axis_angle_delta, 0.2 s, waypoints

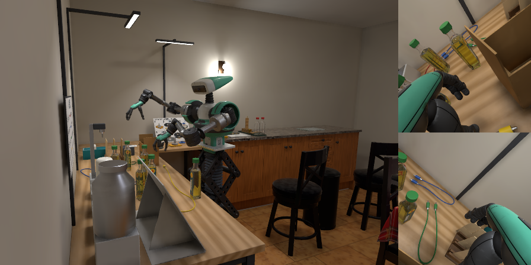R 439 -381 357, 1 0 -100, 100 -5 1, 96, tips 15 -12 123, 21 106 124, 4 106 125, -13 107 122, -28 104 102. L 338 -151 146, 3 -6 -100, -98 18 -4, 52, tips 15 -13 125, 24 -80 125, 6 -81 125, -10 -40 66, -21 -39 59. Base. Camera 1093 1568 547, -53 -84 -15, -85 53 1

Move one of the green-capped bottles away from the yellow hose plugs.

right position: 0.0 0.0 0.0
left position: 2.5 0.4 3.9; rotation: 0.00 0.00 -1.00 3.0; gripper: 5.4; thumb: 0.0 0.1 0.0; index: 0.0 -0.1 0.0; middle: 0.0 -0.1 0.0; ring: 0.0 0.0 0.0; little: 0.0 0.0 0.0
